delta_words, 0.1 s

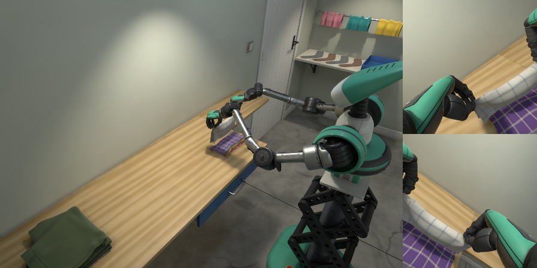R 208 887 1571, -16 99 1, -81 -14 57, 0, tips 14 44 123, 22 50 125, 4 51 125, -12 47 122, -28 49 110. L 85 888 1413, -6 99 15, 76 14 -63, 0, tips 16 -42 122, 21 -56 125, 4 -54 124, -13 -51 122, -28 -53 109. Base. Camera 1924, 1 56 83, 100 -1 0

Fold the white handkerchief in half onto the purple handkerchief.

R right 0t503513495i499492497m501496498r500500500l500500500 L right 0t500492497i499508497m500501500r500500500l500499500 B500500500
